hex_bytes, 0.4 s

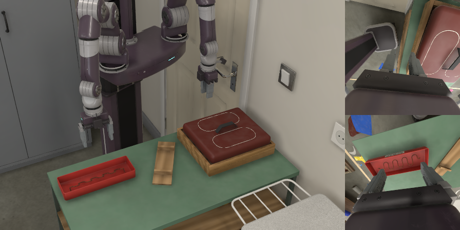R -280 1092 1356, 4 100 -6, 91 0 42, 94. L 160 1103 1707, 1 100 -1, 45 -1 -89, 37. Base. Camera 1257, 0 58 81, 100 -1 0

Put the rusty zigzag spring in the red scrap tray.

done
